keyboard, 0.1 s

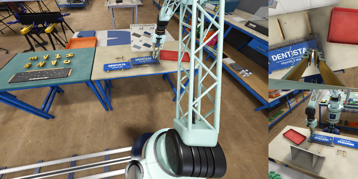R 235 608 902, 0 100 0, 98 0 -21, 8. Base. Camera 1565, 0 81 58, 100 0 0

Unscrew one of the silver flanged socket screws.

> e3 z19
